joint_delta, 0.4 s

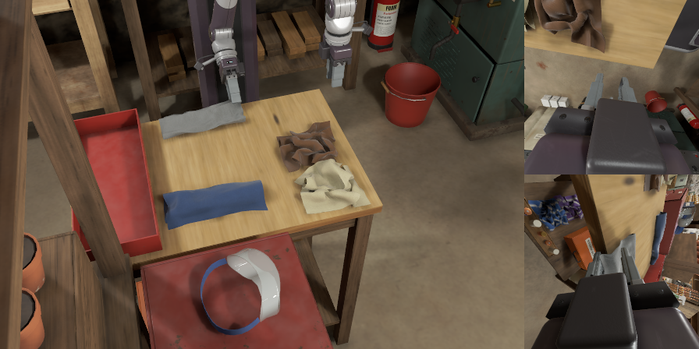R joints -37 54 70 72 33 -67 -81, 405 -68 811, 82 -1 -58, 58 2 82, 35. L joints 1 59 0 86 1 34 -91, 538 193 940, 2 -1 -100, -100 0 -2, 31. Torso joints 810. Base. Camera 1674 -273 1874, -66 15 -74, 24 97 -3

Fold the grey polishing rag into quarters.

R492488507513505493508484 B500500500
